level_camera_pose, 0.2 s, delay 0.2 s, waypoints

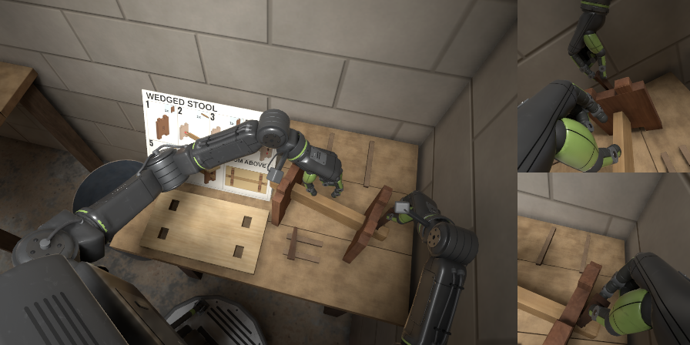R 312 800 294, -32 94 13, 48 4 87, 0, tips 19 38 124, 16 57 125, 6 45 63, -10 43 56, -22 41 51. L 140 765 337, 13 97 -19, -97 16 18, 19, tips 15 -23 125, 15 -71 126, 6 -43 74, -10 -40 66, -21 -39 60. Base. Camera 1036, -2 89 46, 100 2 0
R578700323468594513548504587000t500500500i500500500m500500500r500500500l500500500 L535691334513597481403516518019t500500500i500500500m500500500r500500500l500500500 B500500500

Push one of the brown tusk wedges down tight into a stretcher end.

R578702323468594513549504587000t499519492i503481492 L535691334513597482403516519020i500501500r500499499l499500500
